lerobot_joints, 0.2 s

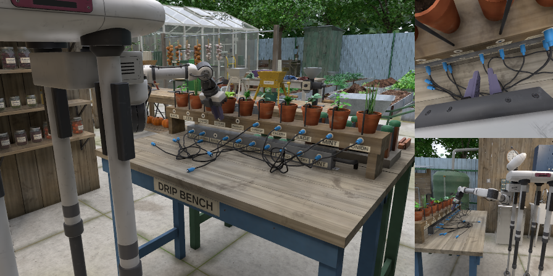R joints -69 102 85 106 -87 -72 -42, 797 122 160, 42 1 -91, 2 -100 0, 18. Torso joints 607. Base. Camera -272 -782 438, 71 65 -26, 67 -74 -1
{"j1.pos": -68.9, "j2.pos": 102.1, "j3.pos": 84.9, "j4.pos": 106.4, "j5.pos": -86.7, "j6.pos": -72.2, "j7.pos": -41.6, "grip.pos": 17, "t1.pos": 607.3, "forward.pos": 0.0, "left.pos": 0.0, "turn_left.pos": 0.0}

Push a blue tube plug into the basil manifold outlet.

{"j1.pos": -73.5, "j2.pos": 100.5, "j3.pos": 85.0, "j4.pos": 101.6, "j5.pos": -89.3, "j6.pos": -73.1, "j7.pos": -31.3, "grip.pos": 17, "t1.pos": 607.2, "forward.pos": 0.0, "left.pos": 0.0, "turn_left.pos": 0.0}
